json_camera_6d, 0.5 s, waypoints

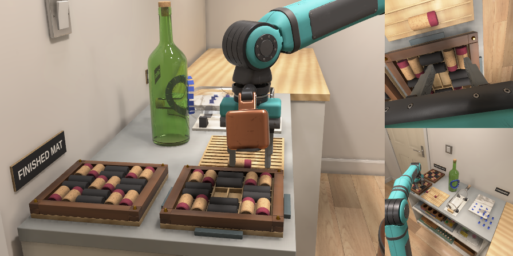R 113 63 871, 3 95 31, 98 3 -19, 57. Camera 405, -3 -95 -32
{"arm": {"position": [0.113, 0.063, 0.871], "rotation": [0.192, -0.312, 0.931, 0.981, 0.033, -0.191], "gripper": 0.057}}

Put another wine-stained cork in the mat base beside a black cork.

{"arm": {"position": [0.101, 0.046, 0.956], "rotation": [0.195, -0.316, 0.929, 0.980, 0.032, -0.195], "gripper": 0.057}}
